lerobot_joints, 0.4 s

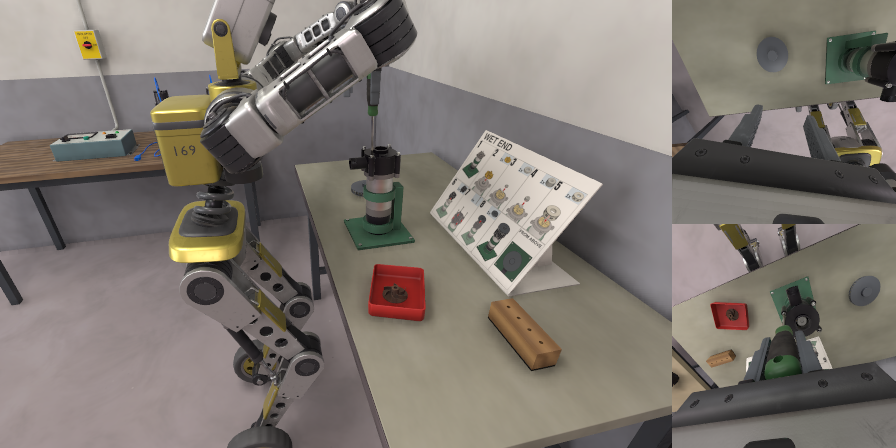R joints 124 12 -87 89 -57 100 -95, 359 8 399, 0 0 -100, 8 100 0, 32. L joints 120 66 -87 109 113 -113 30, 359 301 367, 0 0 -100, -31 -95 0, 58. Torso joints 371. Base. Camera 118 -868 565, 14 86 -49, 98 -17 -2
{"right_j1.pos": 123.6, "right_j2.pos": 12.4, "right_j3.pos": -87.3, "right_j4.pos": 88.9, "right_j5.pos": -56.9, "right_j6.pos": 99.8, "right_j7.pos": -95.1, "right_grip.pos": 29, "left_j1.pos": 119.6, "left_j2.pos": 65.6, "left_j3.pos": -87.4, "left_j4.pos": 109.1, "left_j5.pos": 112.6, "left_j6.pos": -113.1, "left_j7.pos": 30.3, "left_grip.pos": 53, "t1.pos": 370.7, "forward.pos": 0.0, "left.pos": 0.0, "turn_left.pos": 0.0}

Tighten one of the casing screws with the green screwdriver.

{"right_j1.pos": 130.7, "right_j2.pos": 11.9, "right_j3.pos": -97.0, "right_j4.pos": 88.7, "right_j5.pos": -49.9, "right_j6.pos": 93.5, "right_j7.pos": -46.1, "right_grip.pos": 21, "left_j1.pos": 119.7, "left_j2.pos": 65.5, "left_j3.pos": -87.4, "left_j4.pos": 108.8, "left_j5.pos": 112.7, "left_j6.pos": -113.3, "left_j7.pos": 30.2, "left_grip.pos": 53, "t1.pos": 369.2, "forward.pos": 0.0, "left.pos": 0.1, "turn_left.pos": 0.0}
